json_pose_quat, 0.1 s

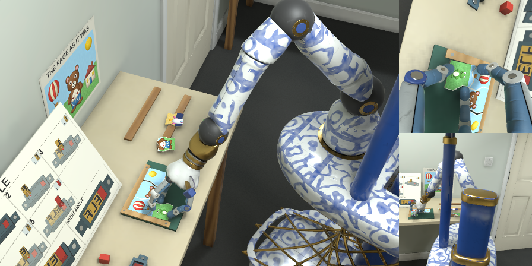R 325 485 33, 17 56 -81, 95 13 29, 44, tips 0 -29 147, 25 15 146, -28 14 147. Camera -217 1093 1164, 41 -56 -72, -78 -63 5
{"arm": {"position": [0.325, 0.485, 0.033], "rotation": [0.114, -0.595, -0.743, -0.286], "gripper": 0.044, "thumb": [0.000, -0.029, 0.147], "index": [0.025, 0.015, 0.146], "middle": [-0.028, 0.014, 0.147]}}

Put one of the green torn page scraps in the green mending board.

{"arm": {"position": [0.325, 0.486, 0.035], "rotation": [0.116, -0.593, -0.743, -0.287], "thumb": [0.000, -0.030, 0.146], "index": [0.026, 0.015, 0.147], "middle": [-0.024, 0.015, 0.147]}}
